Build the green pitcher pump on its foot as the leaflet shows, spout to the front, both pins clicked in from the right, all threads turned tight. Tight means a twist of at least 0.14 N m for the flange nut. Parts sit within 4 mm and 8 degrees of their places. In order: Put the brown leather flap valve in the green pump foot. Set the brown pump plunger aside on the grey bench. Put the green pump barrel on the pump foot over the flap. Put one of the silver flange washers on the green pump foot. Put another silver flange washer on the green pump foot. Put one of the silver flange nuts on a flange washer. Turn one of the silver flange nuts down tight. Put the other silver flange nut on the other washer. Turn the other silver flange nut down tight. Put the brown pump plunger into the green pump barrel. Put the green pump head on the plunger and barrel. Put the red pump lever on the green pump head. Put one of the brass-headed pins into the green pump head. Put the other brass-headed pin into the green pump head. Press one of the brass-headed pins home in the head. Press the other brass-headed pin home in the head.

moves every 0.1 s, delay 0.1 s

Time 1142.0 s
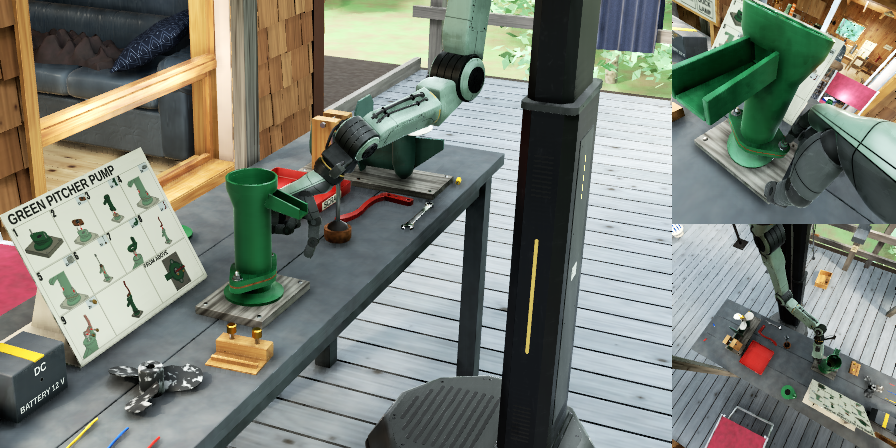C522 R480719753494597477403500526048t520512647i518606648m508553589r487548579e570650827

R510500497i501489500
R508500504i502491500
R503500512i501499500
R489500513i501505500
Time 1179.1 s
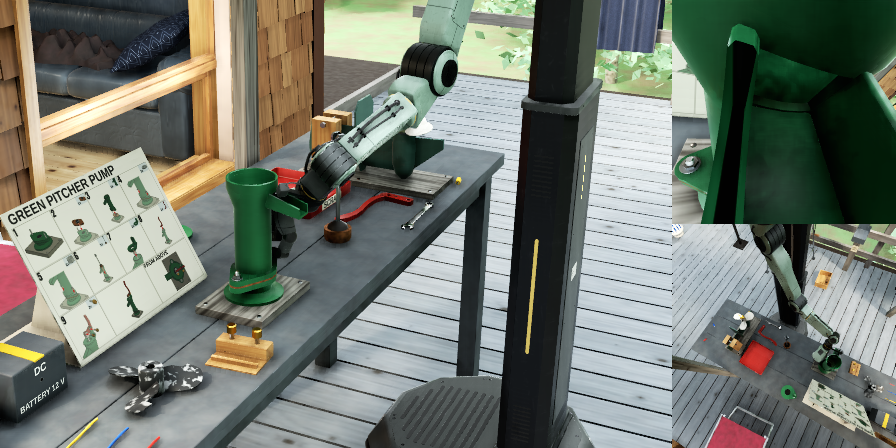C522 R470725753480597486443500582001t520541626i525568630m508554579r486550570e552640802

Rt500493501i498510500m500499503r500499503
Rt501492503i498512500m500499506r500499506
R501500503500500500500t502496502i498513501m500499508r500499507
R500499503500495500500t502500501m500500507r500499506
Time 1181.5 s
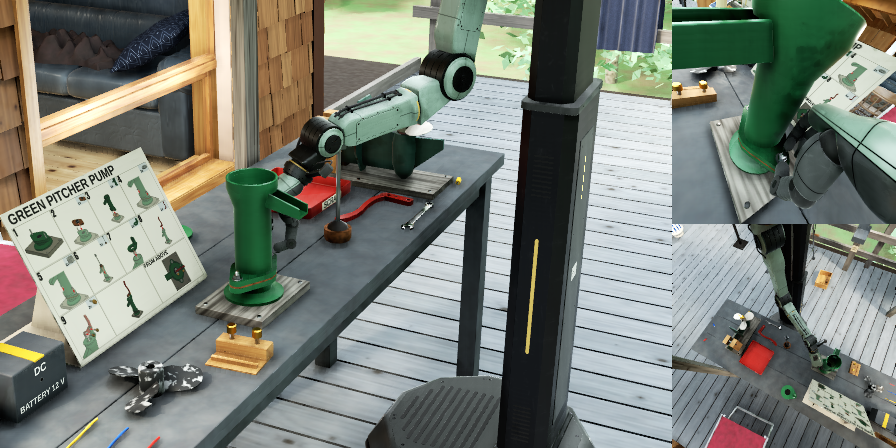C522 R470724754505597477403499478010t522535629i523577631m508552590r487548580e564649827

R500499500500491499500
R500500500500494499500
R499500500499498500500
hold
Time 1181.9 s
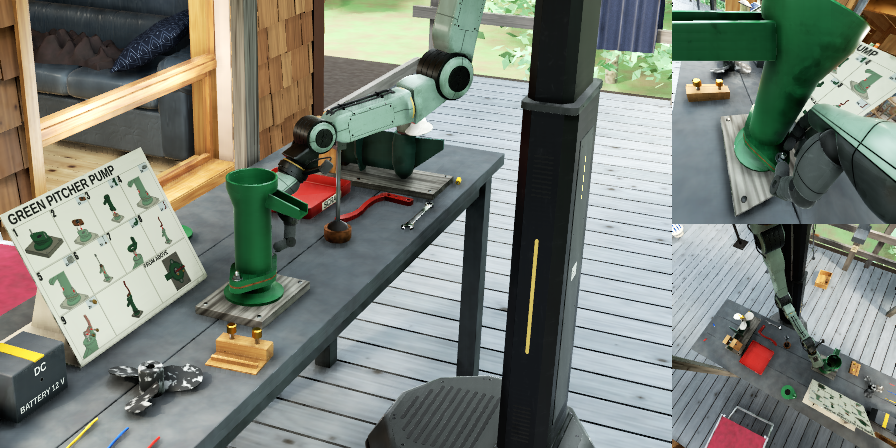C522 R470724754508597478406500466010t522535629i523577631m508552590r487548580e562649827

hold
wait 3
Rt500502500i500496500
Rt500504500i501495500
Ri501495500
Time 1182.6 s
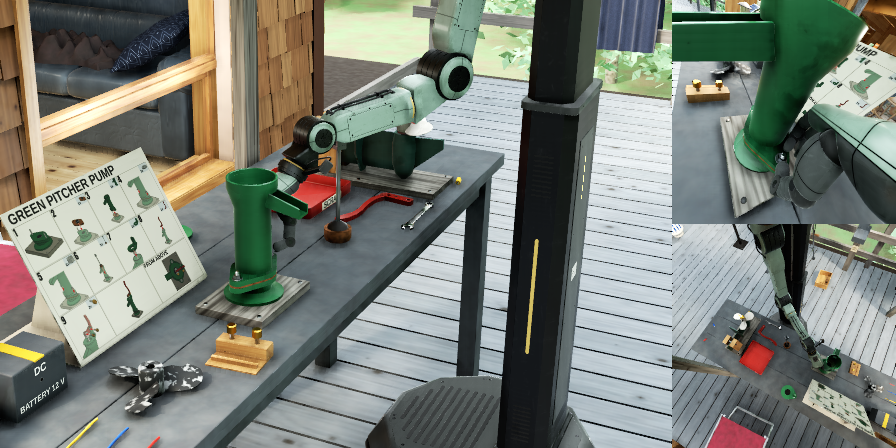C522 R470724754508597477406500466008t522536629i524575631m508552590r487548580e562649827

Rt500503500i501495500
Ri500495500
Rt500502500i500495500
Rt500503500i500500499
Rt500504500i500501500
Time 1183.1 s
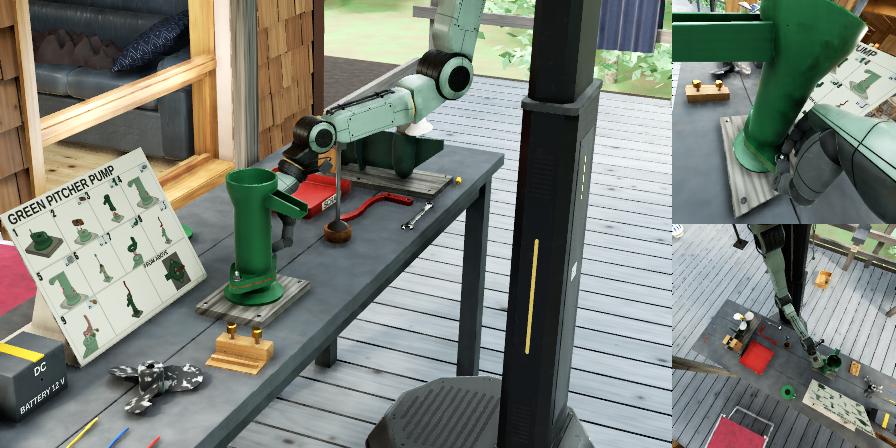C522 R470724754508597477406500467000t522541629i524569631m508552590r487548580e562649827

Rt500504500
Rt501502498i501496498m500500499
Ri501495498m500500498r500500498
R500501500t501502498i501494498m500500497r500500497
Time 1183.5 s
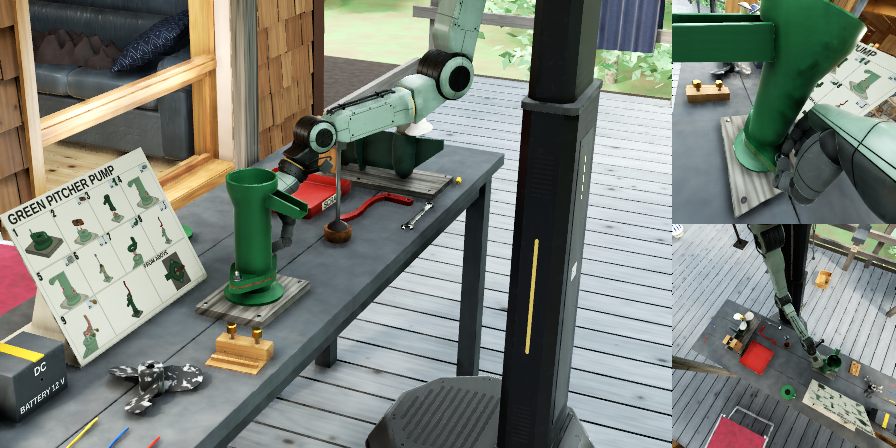C522 R470724754508597477406499466000t522543629i524570631m508552589r487548580e563649827

Rt500503499m500500497
Rt500505498m500500497r500501498
Ri501494497r500501498
R501502500t501506498m500500498
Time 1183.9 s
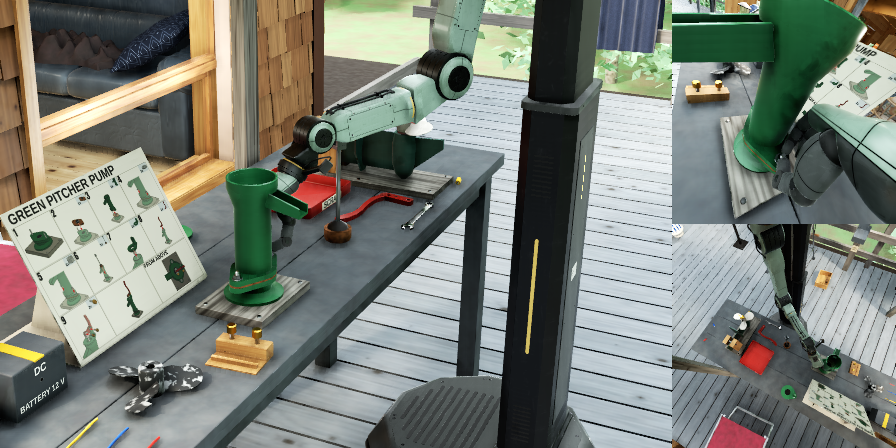C522 R470724754508597477406499467000t522542628i525569631m508552585r487549576e562649827

R501505500t501506497i501493496r500500498
R501508501501504500500
R502509501501511500500t501508497i501492496m500500499
R503510501501516499500
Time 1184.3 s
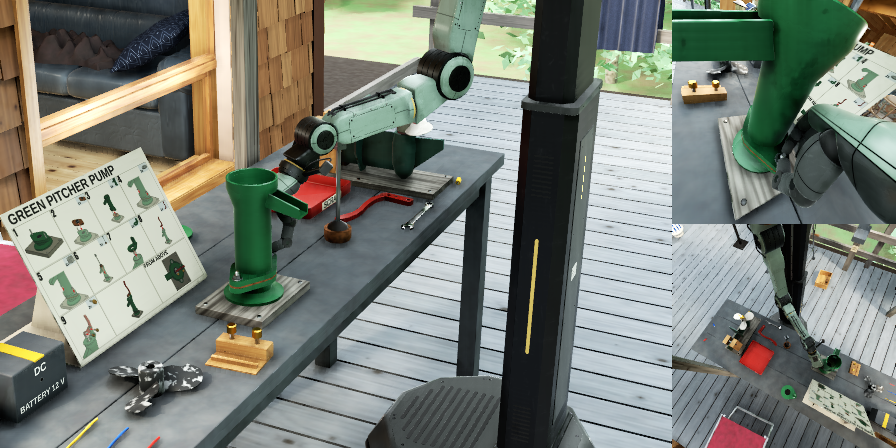C522 R470724754506597477404499471000t522541628i525568630m508552584r487549574e562649827

R503510501500518499500
R503511501501518500500t501510497i501491497m500500498r500501498
R503511501501518500500
R503511500501518499500t502511496i502490496
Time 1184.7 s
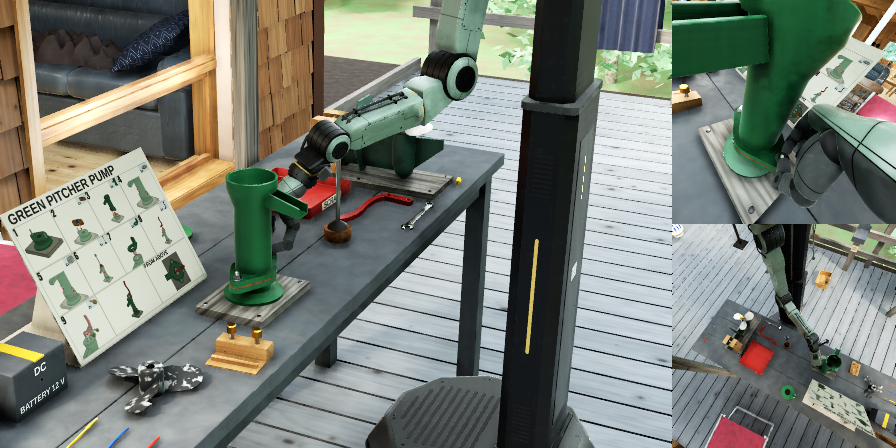C522 R470725754499597475400499498000t522542627i524568630m508552582r487550573e564649826

R502511500501518499500
R502511500501518499500t502512496i502489495m500501499r500500499
R502511500501518499500
R502511500501518499500t502513495i502488494m500500498r500500499
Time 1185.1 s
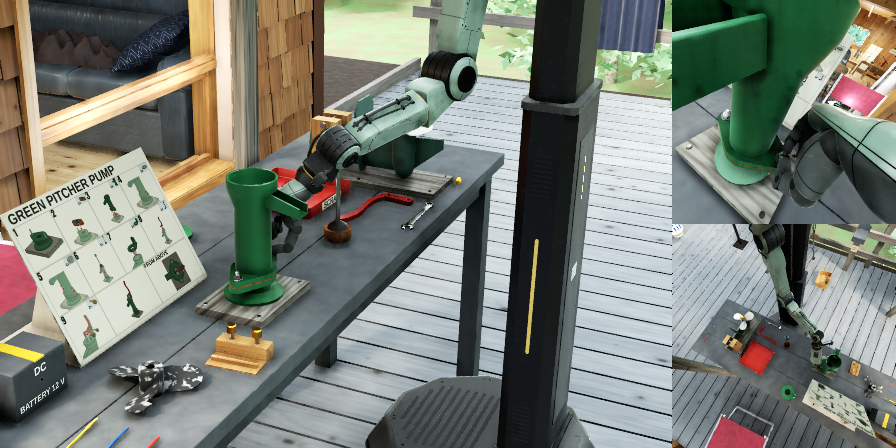C522 R470725754493597476403499525000t522542627i525569630m508553581r487550572e564648823

R502512500501518499500
R502512500501518499500t502514495i502486493m500500499r500500499
R502511500501518499500
R502511500501514499500t503515495i503485493m500501499r500501499
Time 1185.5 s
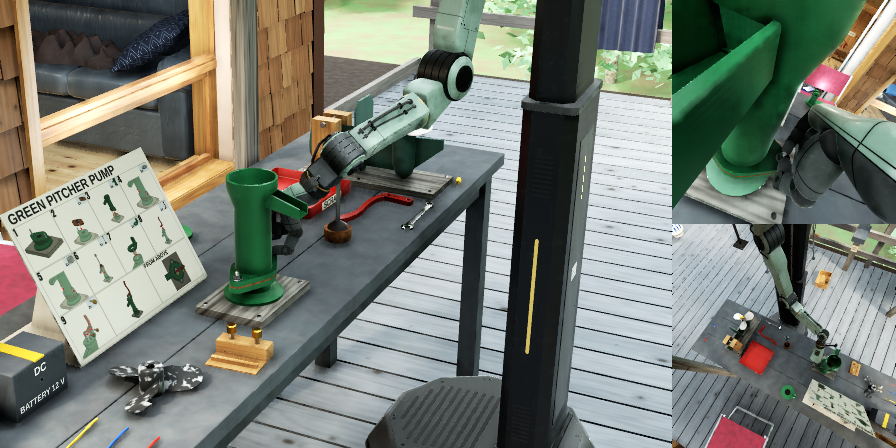C522 R471725754486597479414499550000t521542627i524569630m508553579r487550571e561647817

hold
Rt503516494i503484492m500500499r500501499
hold
R500511500t502517493i501483491m500500499r500500499
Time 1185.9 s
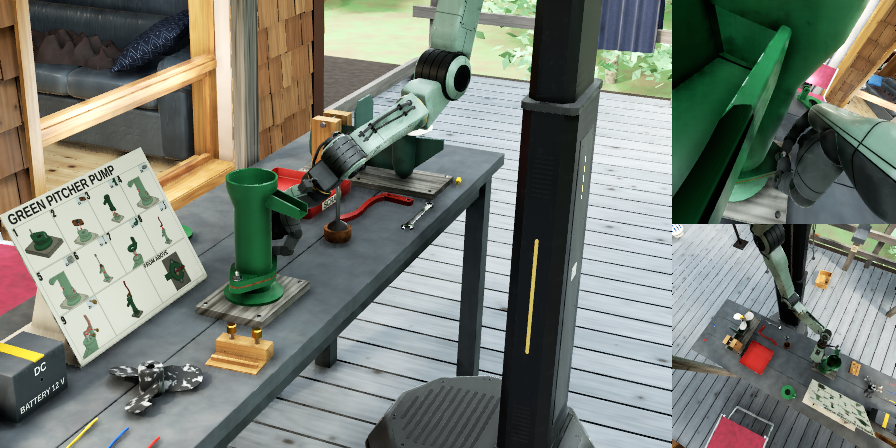C522 R471725755484597480418499558000t522542627i527569630m508554578r487551570e560646814

R498502499500500500500t501511496i499488494
R499503499500500499500t500503499i499497499
Rt501499499i500500499m500500501r500500501
R501503501i501501500
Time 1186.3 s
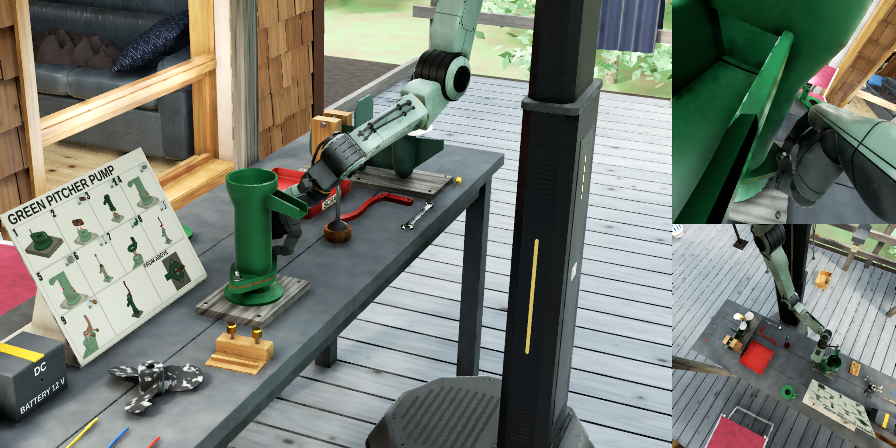C522 R471725754485597480418499558000t521542627i526569630m508554578r487551569e560646815

R501501500t501498500
Ri500502500
R500501500t500495500i500504500
Rt500495501i499508500m500499504r500499503
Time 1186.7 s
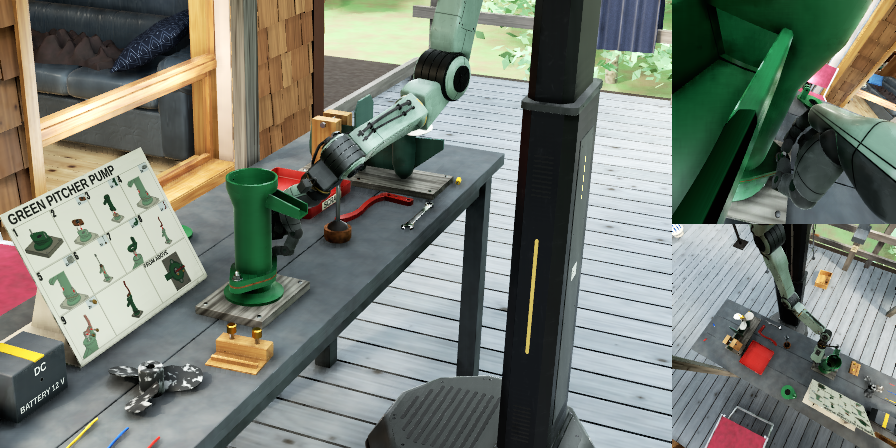C522 R471725754485597480418499558002t522540626i527570630m508554579r487551570e560646815

Rt500497502i498509501m500499506r500498506
R500500500t500499502i497506501m500499508r500499506
Rt500499501i498501500m499500506r500499506
R499500500501496500500i499498500m499500504r500499504
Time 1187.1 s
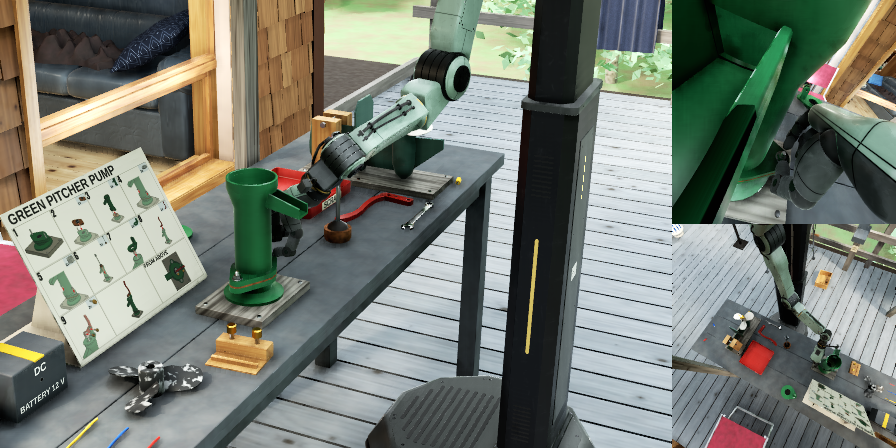C522 R471725754485597480418499558010t522537628i524579630m508552586r487550576e560646815

R499499500501491500500m500500502
R499499500500486500500
R498499500499483499500m500500501
R498499500500483499500
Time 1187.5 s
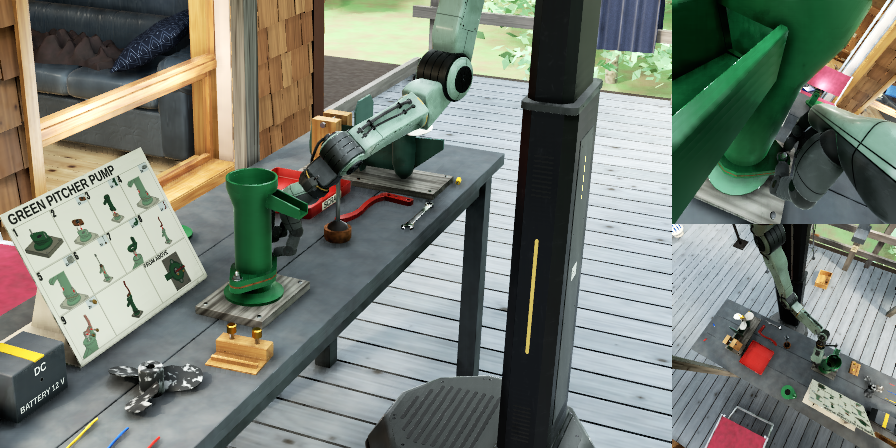C522 R471725754489597479410499544010t522535628i524577630m508552589r487548579e561647818

R498498499500483500500
R498499499499483500500
R499499499499484500500
R499498500500487500500
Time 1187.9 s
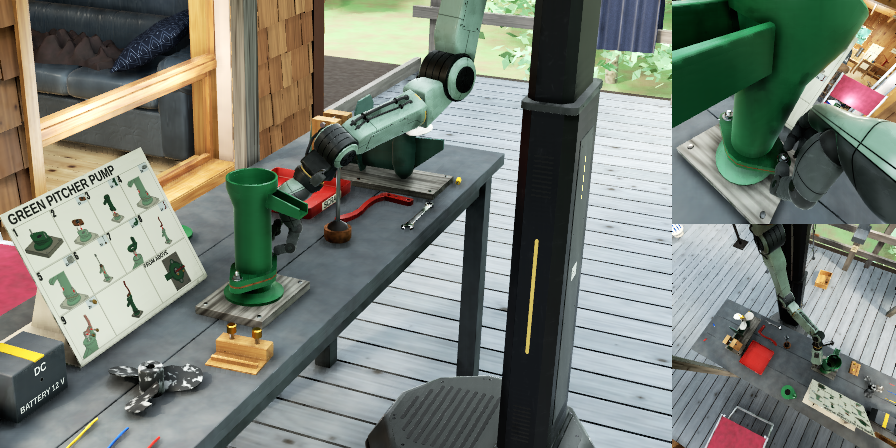C522 R470724754496597477402500519010t522535628i524577630m508552589r487548579e563648823

R499499501500491500500
R499500500499495500500
hold
R500500500
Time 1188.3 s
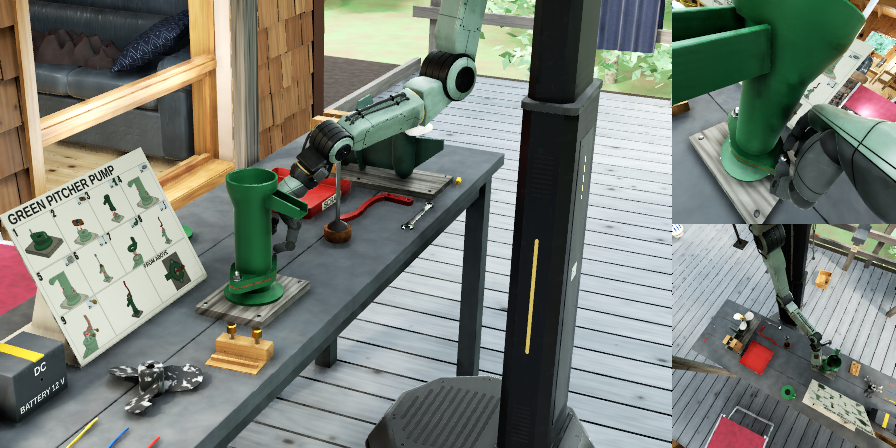C522 R470724754499597476400500506010t522535628i524577630m508552589r487548579e564649825

R500499500500500500500
hold
R500500500
hold
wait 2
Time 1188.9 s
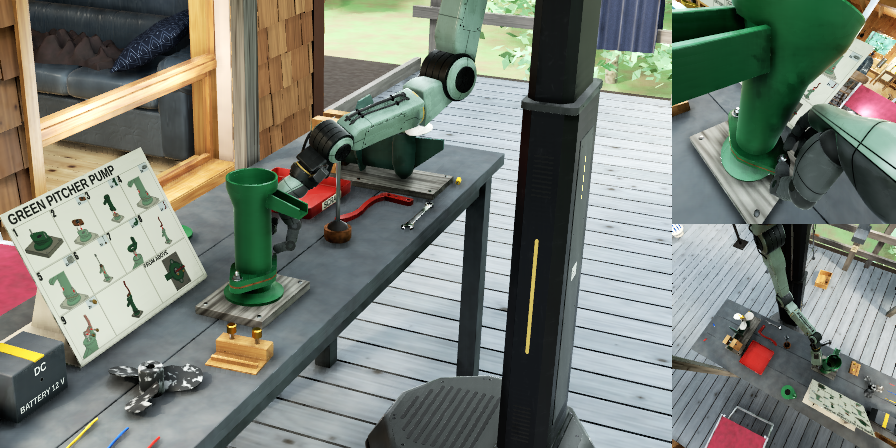C522 R470724754499597476400500506010t522535628i524577630m508552589r487548579e564649825

R500500500500495500500
R500500500500491500500
R500500500500489500500
R499500500500488500500
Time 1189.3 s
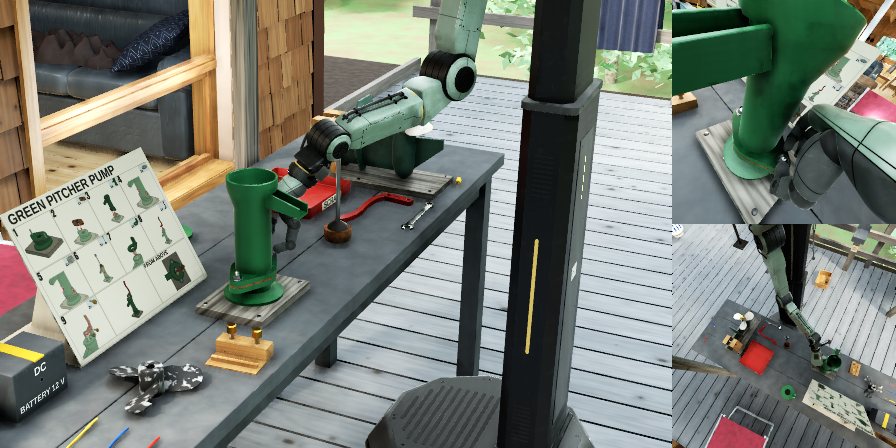C522 R470724753501597477400500497010t522535628i524577630m508552589r487548579e564649825

R499500500499488501500
R500500500499488500500
R500500500500489500500
R500499500500489500500
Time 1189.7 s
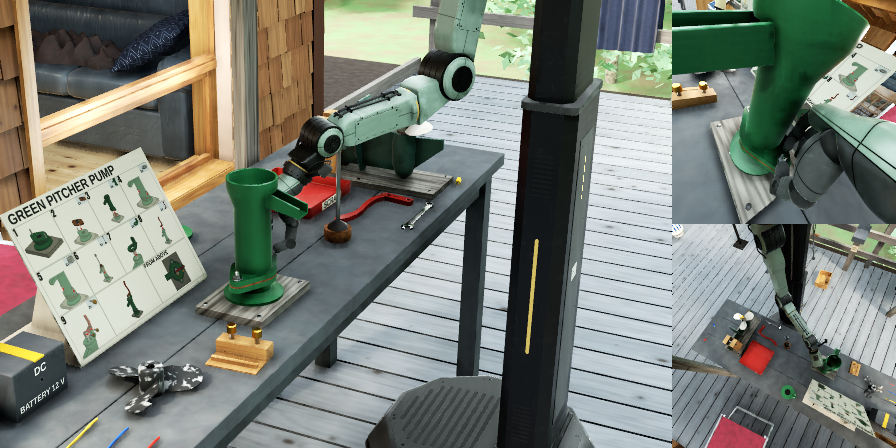C522 R470724753505597477402500479010t522535628i524577630m508552589r487548579e563649827

R500500500499491500500
R499500500499493500500
hold
R500499500500499500500
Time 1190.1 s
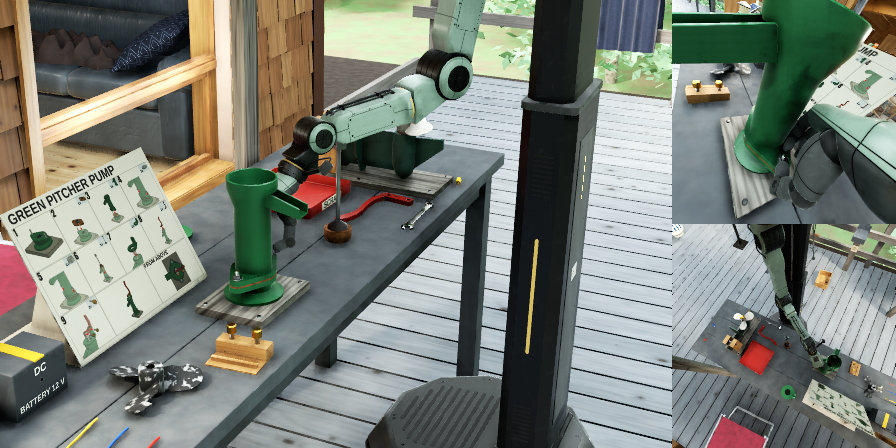C522 R470724753508597477406500466010t522535628i524577630m508552589r487548579e562649827

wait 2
Rt500501500i500499500
Rt500504500i500495500
hold
Rt500504500i500495500
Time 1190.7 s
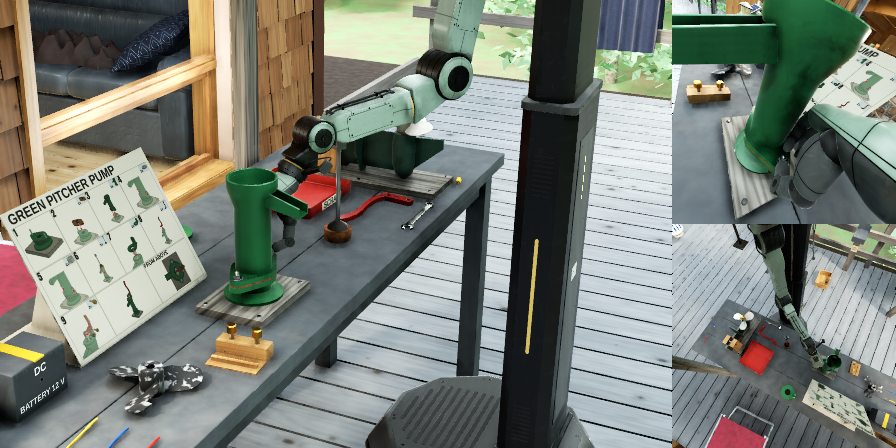C522 R470724753508597477406500466006t522538628i524575630m508552589r487548579e562649827

Ri501495500
Ri501495500
Rt500501500i501495500
Rt500503500i500495500
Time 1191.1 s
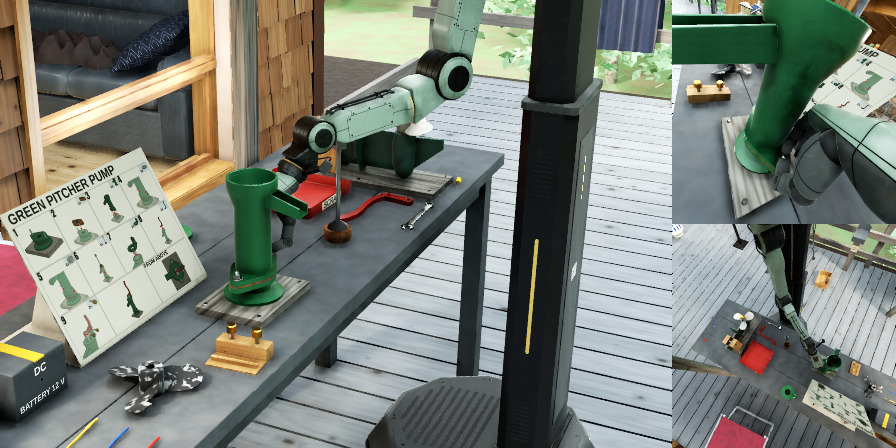C522 R470724753508597477406500466001t522541628i525569631m508552589r487548579e562649827

Rt500504500i499500500
Rt500500499i500499499
Rt501507496i502492495m500500498r500500499
Rt501513493i503485491m500500496r500500496
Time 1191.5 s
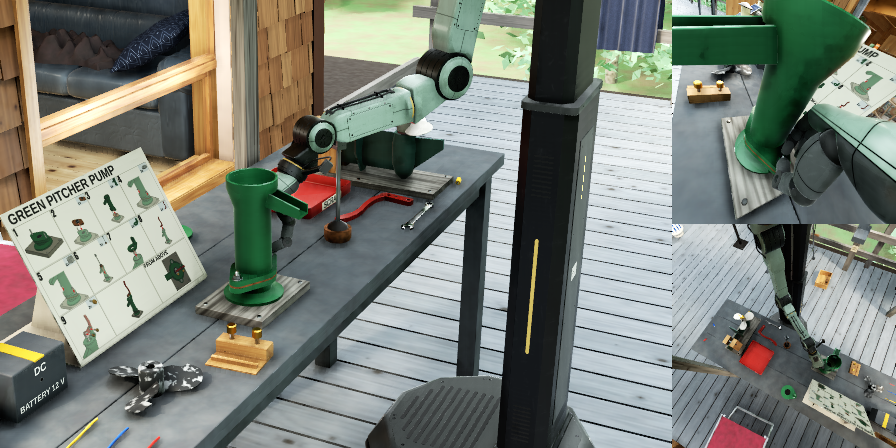C522 R470724753508597477406500466000t522542628i524569631m508552589r487548579e562649827

Rt502518490i504480488
Rm500500496r500500496
Rt502519490m500500496r500500497
Ri504480487m500500496r500500497
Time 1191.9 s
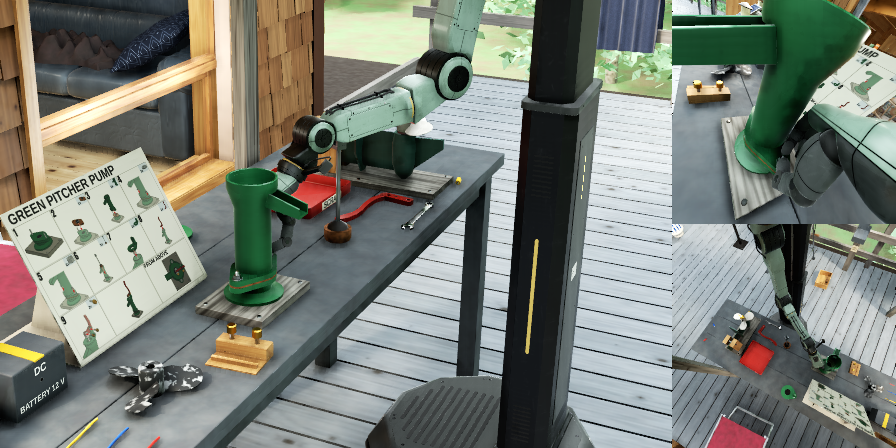C522 R470724753508597477406500466000t523542629i524568632m508552584r487548575e562649827

Rm500500496r500501497
hold
R500504500m500500496r500501497
R500506500500501500500
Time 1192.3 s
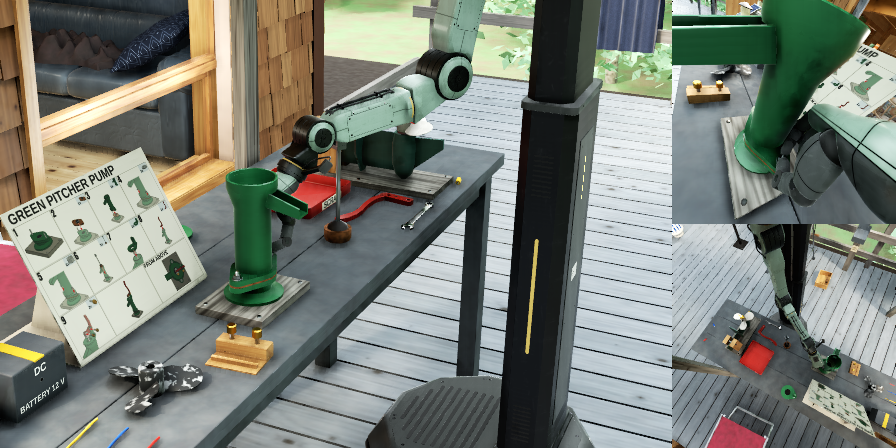C522 R470724753508597477406500466000t523542629i525568632m508552580r487549571e562649827

R501509500500508500500m500501497r500501497
R501512500501515499500
R502514500501517499500
R502515500501517499500m500501499r500501499
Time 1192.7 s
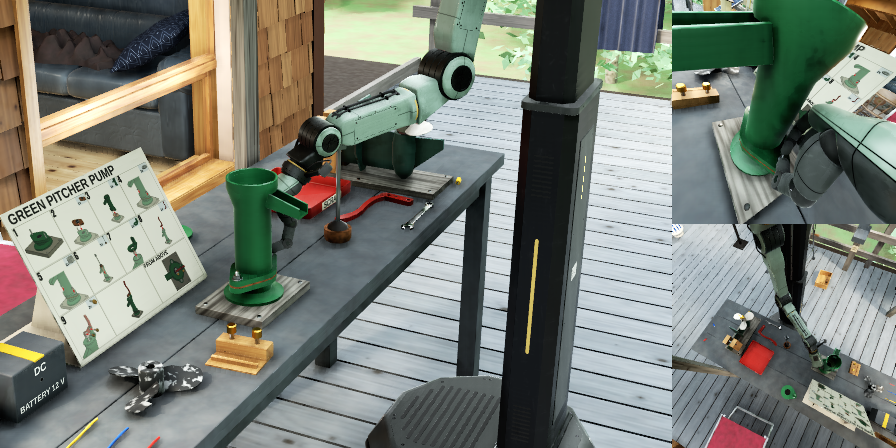C522 R470724754504597476402499481001t523541628i525567631m508553576r487550568e563649827

R502515500501518499500
R502516500501518499500
R502516500501518499500
R502516501501518499500
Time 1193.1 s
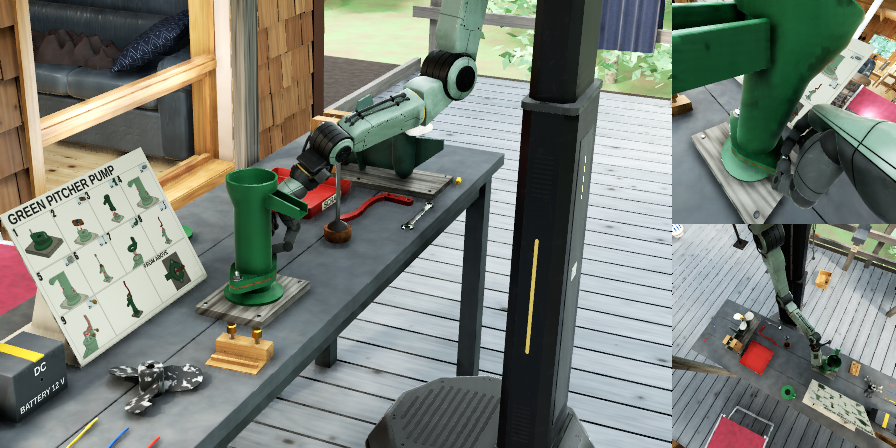C522 R470725753497597475400499507001t522540627i525567630m508554576r487551567e564649825

R502515501501518499500
R502516501501518499500
R502516501501518499500
R502516501501518498500
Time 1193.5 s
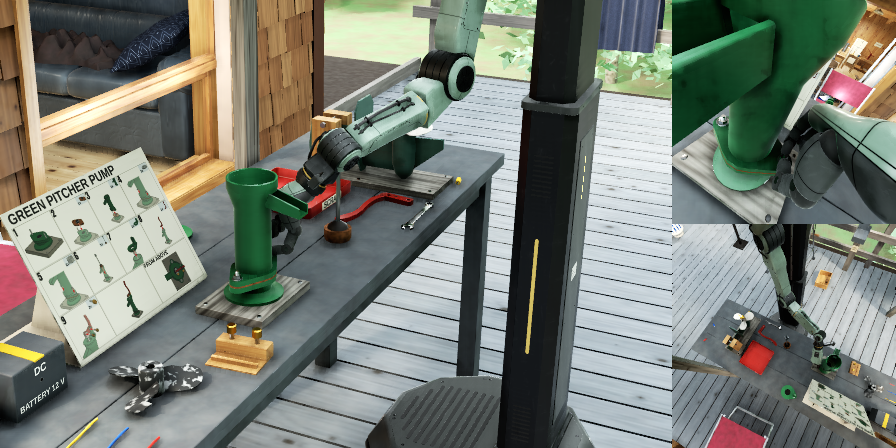C522 R470725754490597476406499534001t522540627i525567630m508554576r487551567e562648821

R502517500501518498500
R502516500502517499500
R502516501502510499500
hold
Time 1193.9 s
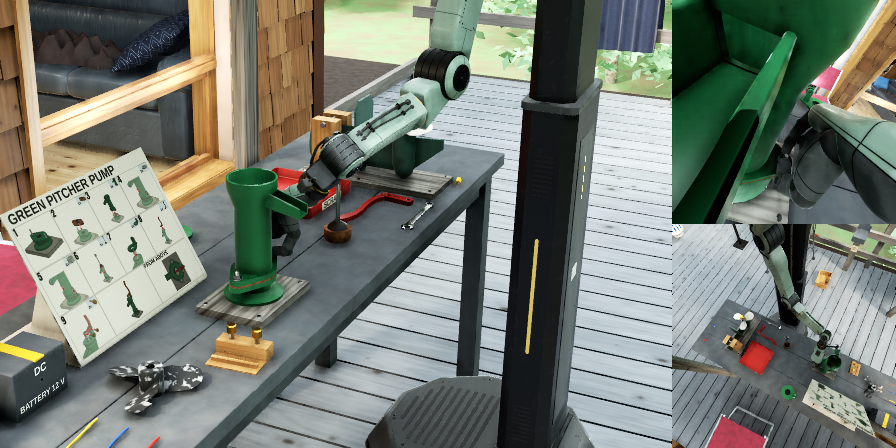C522 R470725754485597480417499556001t522541627i525568630m508554576r487551567e559646814

R501516501501501498500
hold
R498502499500500500500t502515494i502485492
R500504500501500499500t501505498i501495498
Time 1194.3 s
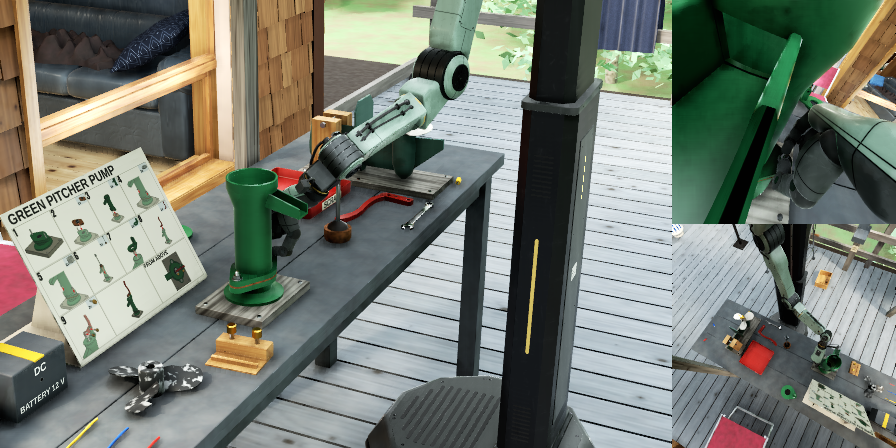C522 R470725754485597480418499557001t522541627i526568630m508554576r487551567e558645813

R501507500t500499499i500500499
R501505500i499501500
R501502501t500498500i499501500
Ri500502500
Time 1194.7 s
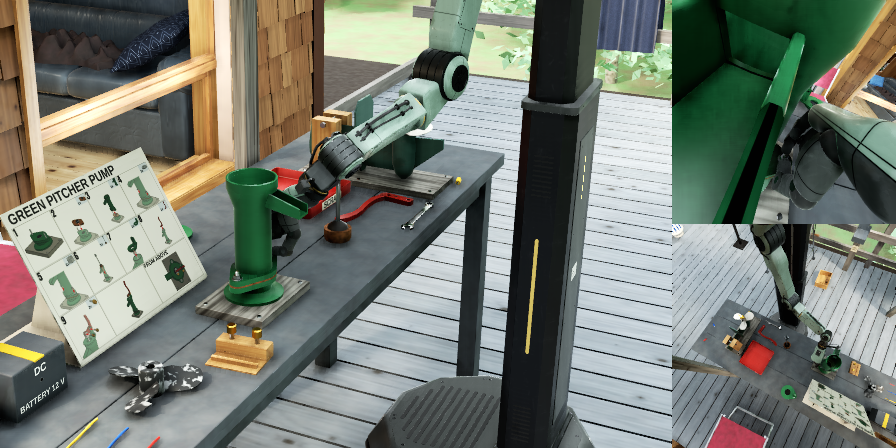C522 R470725754485597480418499557002t522540626i525568630m508554576r487551567e559646814

Rt500496501i500504500
R501501500t500493503i499509501m500499504r500499504
Rt500492503i498510502m500498508r500497507
Ri498508501m500498509r500497508
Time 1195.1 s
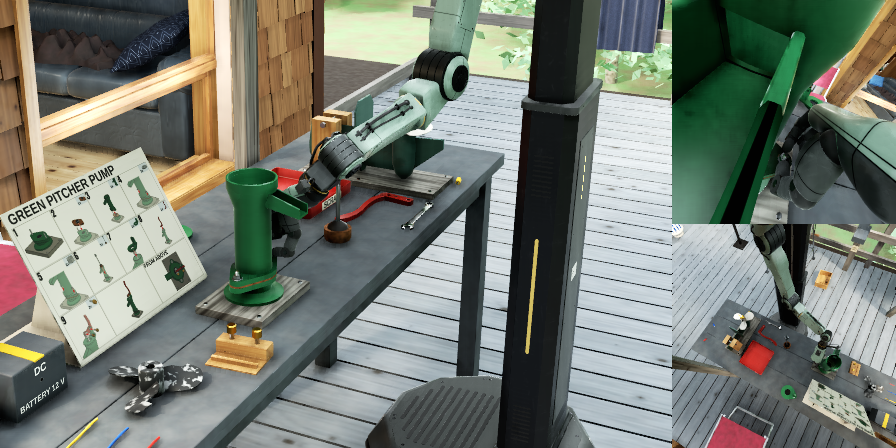C522 R470725754486597481418499557010t522535628i525574630m508553578r487551569e559646814

R499501500500495500500t500497501i499502500m500499508r500499507
R499500500500488500500i499499500m500500506r500500505
R499500501500484500500t500499501i500498500
R499500501499483500500r500500502
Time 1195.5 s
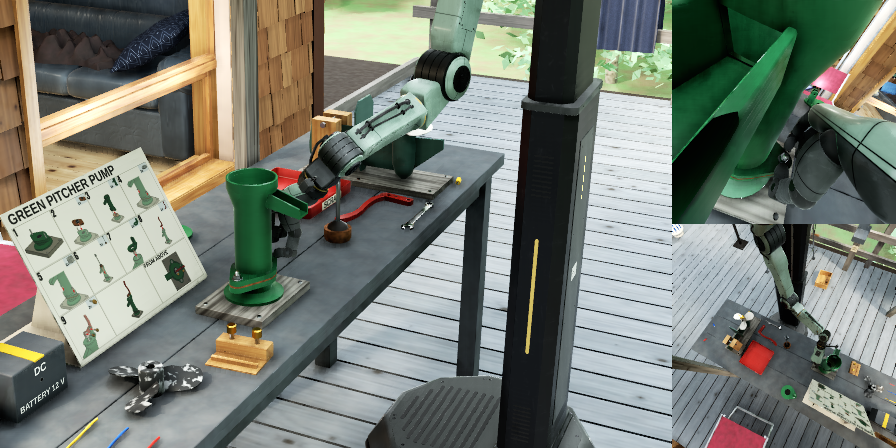C522 R470725754489597479410500544014t522532629i523578631m508552588r487548578e561647818

R499500501499482500500t500500501
R499499500500481500500m500500501
R500499500500482500500t500501501
R499499500499483500500t500501500
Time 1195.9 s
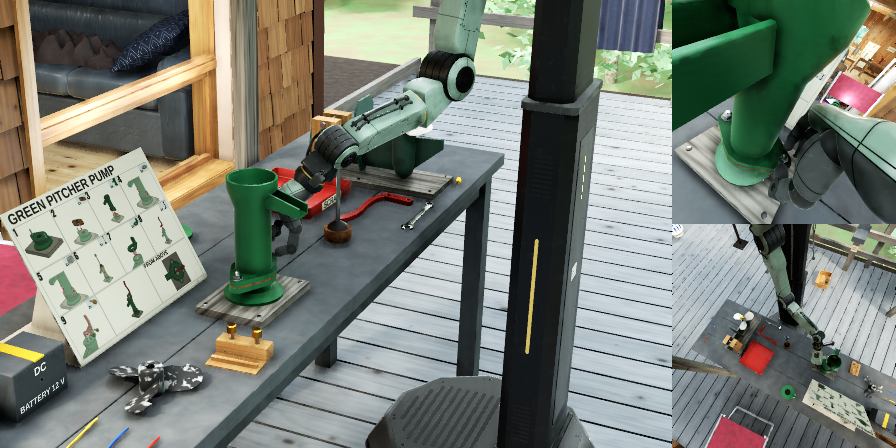C522 R470725754495597477402500521014t522532629i523578631m508552589r487548579e563648822

R499499500499484500500
R499499500499485500500t500502499
R499499500499486501500t500502499
R499499500500487501500t500503499
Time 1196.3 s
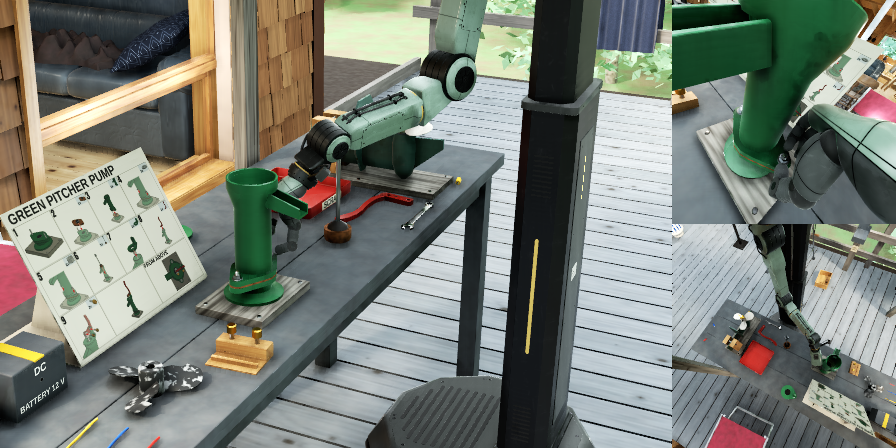C522 R470724754502597476400500493012t522534629i523578631m508552589r487548579e564649826

R499499500500487500500t500502500
R499499500499487500500
R500500500500489499500
R500500500500492499500
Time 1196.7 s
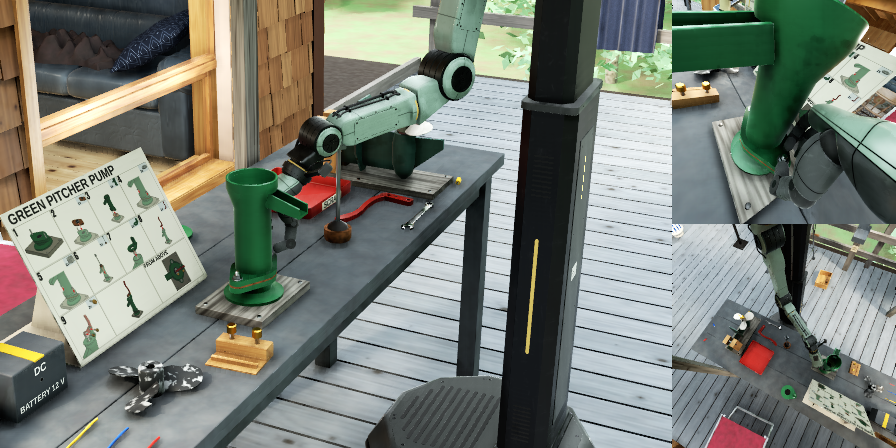C522 R470724754506597476403500476010t523535629i523578631m508552589r487548579e563649827

R500500500499495500500
R500500500
R500500500500500500500
hold
hold
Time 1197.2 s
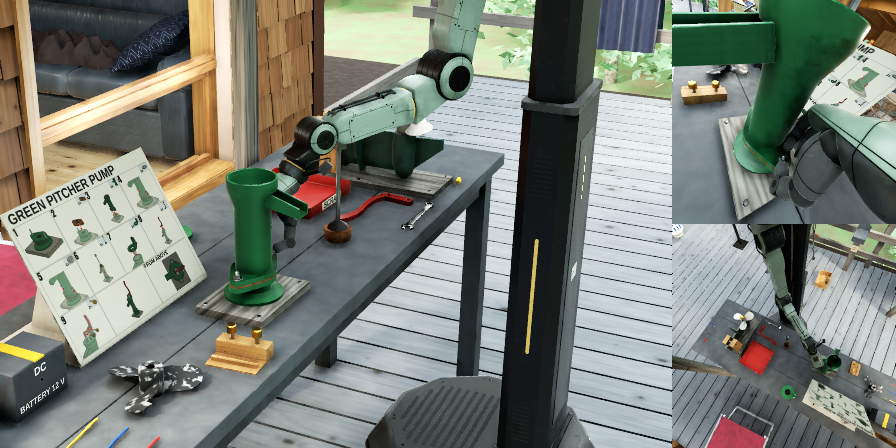C522 R470724753508597477405500470010t523536629i523578631m508552589r487548579e562649827

hold
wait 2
R500499501500504500500
R500499501500509500500
R501500500500511500500
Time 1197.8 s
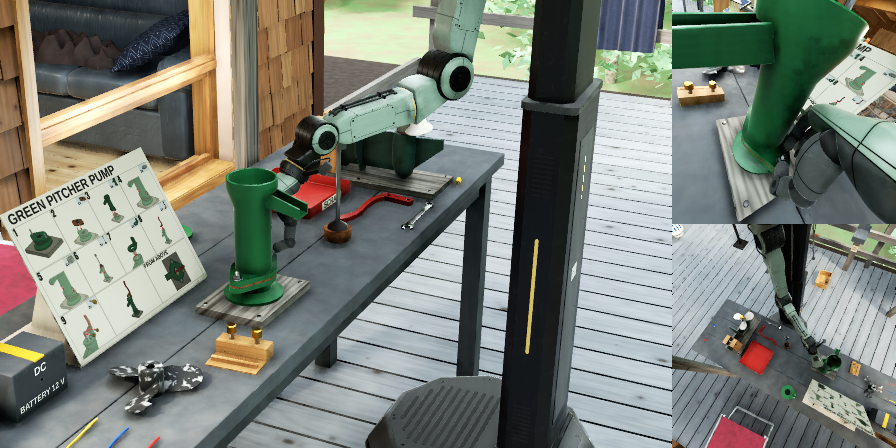C522 R470724754506597476403500477010t523536629i523578631m508552589r487548579e563649827

R501500500500511500500
R501500500500512500500
R501500500501512500500
R500500500501512501500
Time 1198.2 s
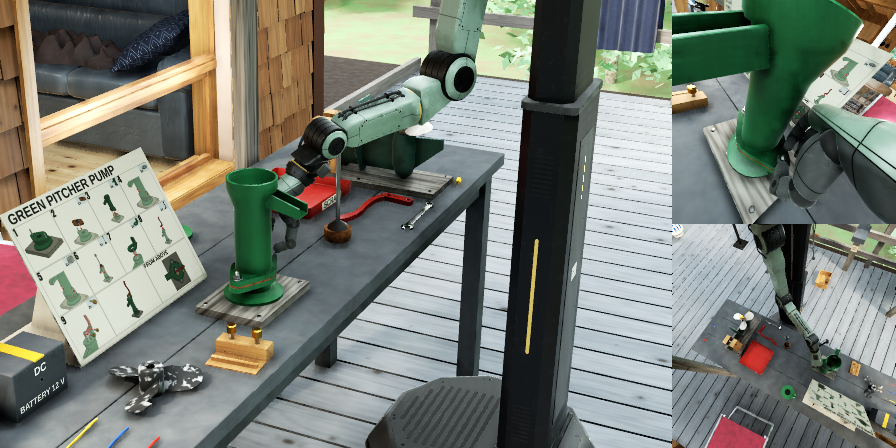C522 R470724754502597475400501493010t523536629i523578631m508552589r487548579e564649827

R500500500500513501500
R501500500500513500500
R501500500501513500500
R501500500501514500500
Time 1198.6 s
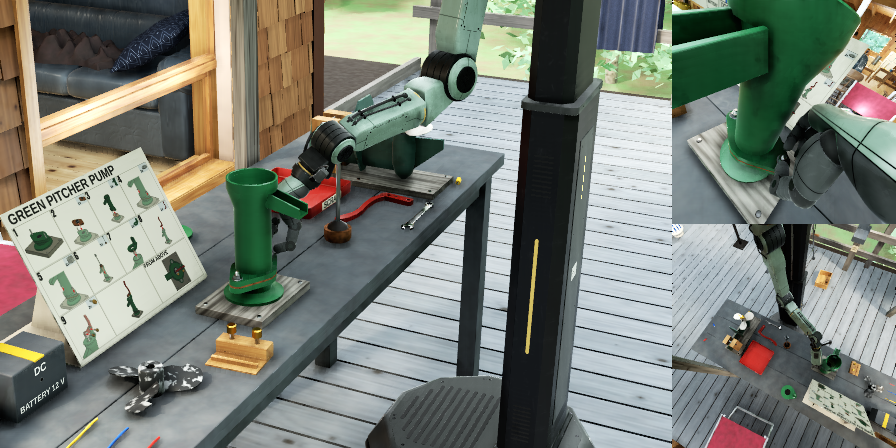C522 R470724754497597476401500513010t523536629i523578631m508552589r487548579e564649825

R501500500500513500500
R500500500500510500500
R500500500500507500500
hold
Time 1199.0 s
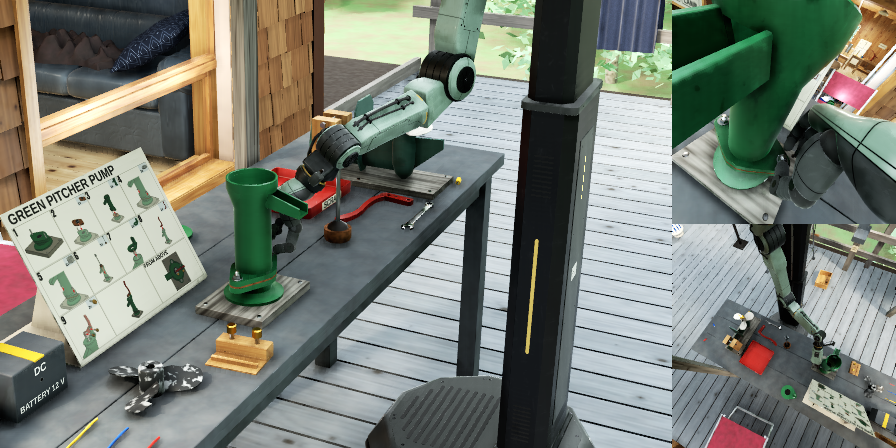C522 R470724754492597477405500530010t523536629i523578631m508552589r487548579e563648822

hold
Ri500498500
Rt500504500i501495500
hold
Ri501495500
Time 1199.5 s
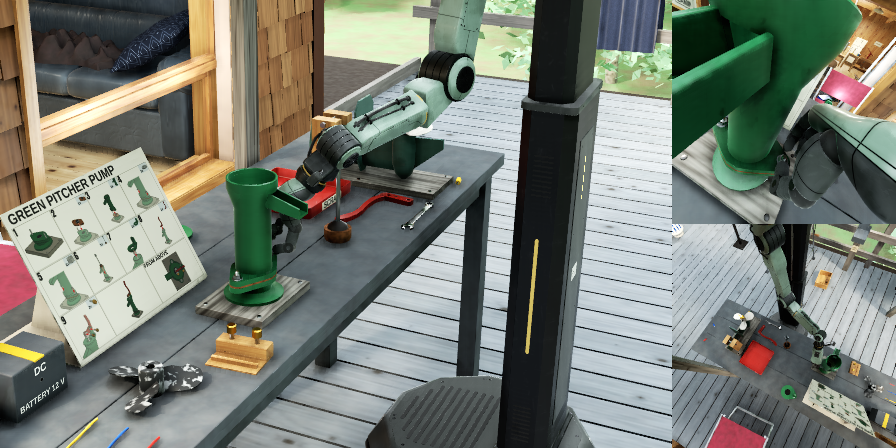C522 R470724754492597477405500532008t523536629i524576631m508552589r487548579e563648821

Rt500502500i500495500
Ri500495500
Rt499502500i500495500
Rt500504500i501495500
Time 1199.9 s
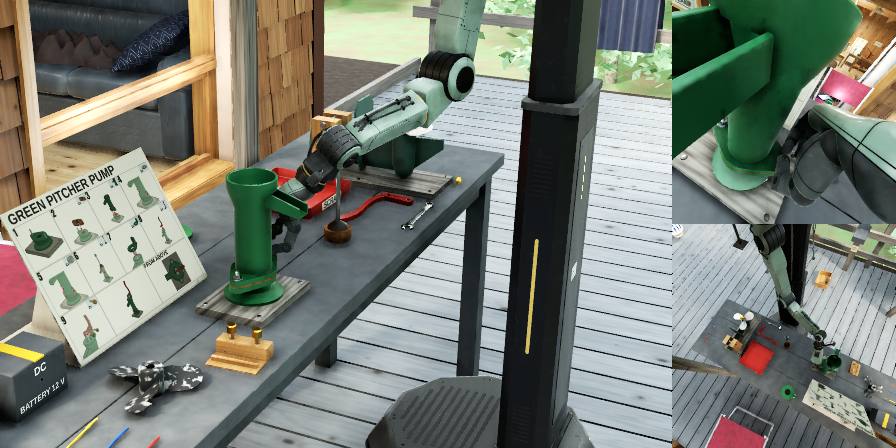C522 R470724754492597477405500531001t523540629i524569631m508552589r487548579e563648821

Rt500500499i501495500
Rt501507496i501494496m500500499r500500499
Rt502514492i503487491m500500496r500500496
Rt503520489i504483488
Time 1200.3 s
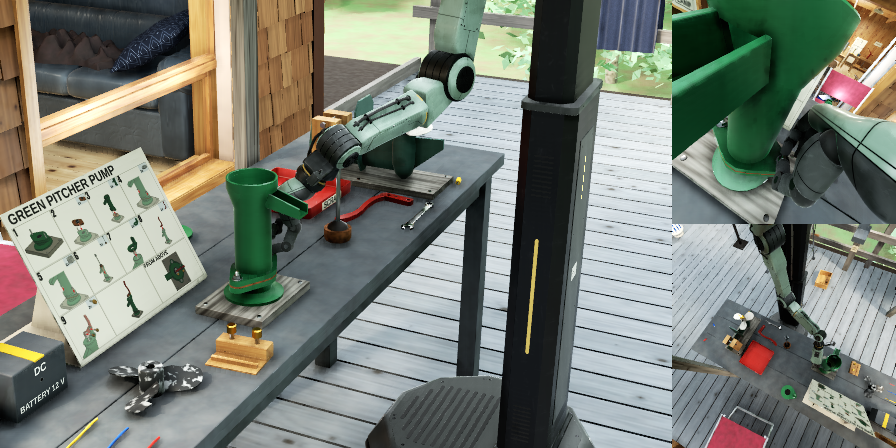C522 R470723754492597477405500531000t522540629i525567632m508552589r487549579e563648821

Ri501483488m500500496r500500496
Rt504520490i498482488m500500496r500500497
Rm500500496r500500497
Rm500500496r500501497
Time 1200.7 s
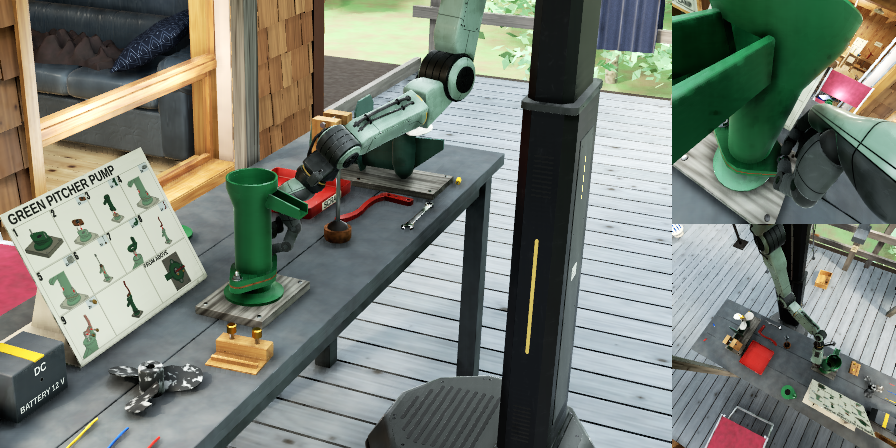C522 R470723754492597477405500531000t520541629i525567632m508552583r487549574e563648821

Rm500500496r500501497
hold
R501504501m500500497r500501497
R501507501500502499500
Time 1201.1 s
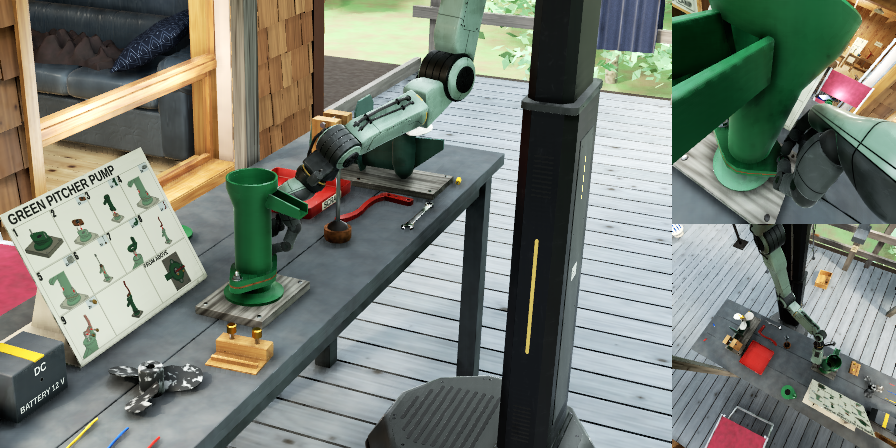C522 R470723754492597477405500531000t521541629i525567632m508552579r487550571e563648821

R501510501501508499500m500501498r500501498
R501512501501513500500
R502514501501516500500
R502515501501517499500
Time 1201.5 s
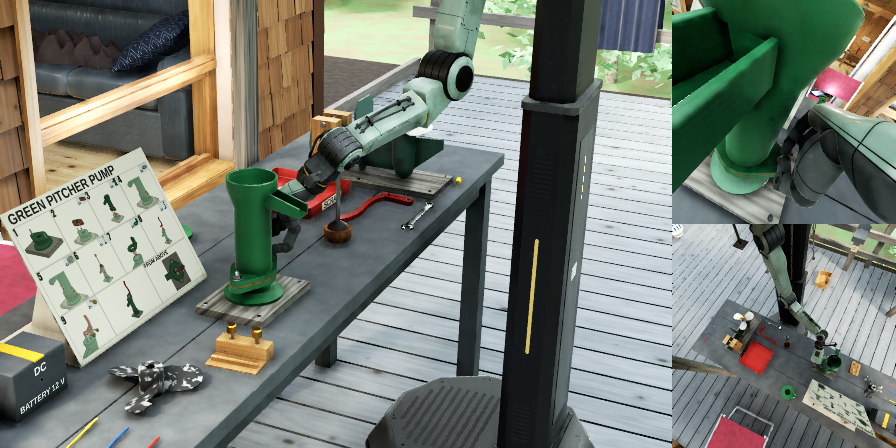C522 R470724754489597478409499541000t521541628i525567631m508553577r487551568e561647818

R502515501500517498500
R501515501501517499500
R501515501501517499500
R501516501501517498500
